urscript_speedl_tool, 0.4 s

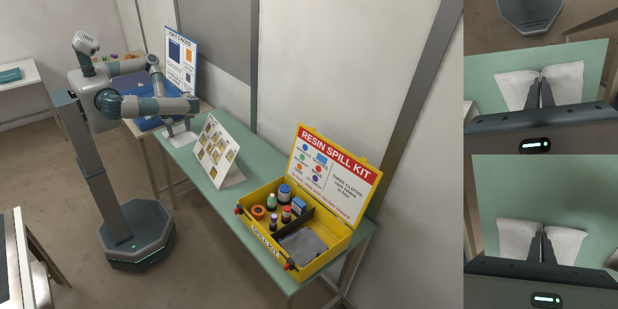R -368 1208 1812, -7 100 -5, 59 0 -81, 5. L -475 1207 1734, 8 100 5, -58 0 81, 6. Base. Camera 2094, -2 63 78, 100 4 0

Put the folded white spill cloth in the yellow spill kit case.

speedl(in_tool([-0.008, 0.000, -0.086, 0.00, 0.00, 0.00]), a=5) # right
rq_move(255) # right
speedl(in_tool([-0.008, -0.002, -0.085, -0.02, 0.01, -0.02]), a=5) # left
rq_move(243) # left
set_base([0.000, 0.000, 0.000])
